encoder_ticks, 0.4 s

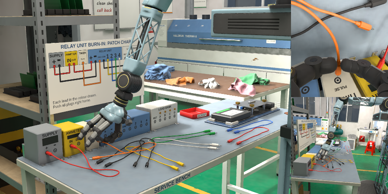R joints -3 81 19 91 -10 -8 -80, 714 300 50, 23 36 -90, -11 93 34, 4, tips 0 -16 159, 30 94 177, 0 12 160, -30 94 176. Torso joints 848. Base. Camera -629 1091 571, 78 -59 -21, -61 -79 -1
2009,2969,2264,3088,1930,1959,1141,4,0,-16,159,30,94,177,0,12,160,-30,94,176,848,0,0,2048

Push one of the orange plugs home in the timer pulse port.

2011,2974,2268,3064,1926,1979,1142,0,0,-10,155,30,94,176,0,3,155,-30,94,176,848,0,0,2048
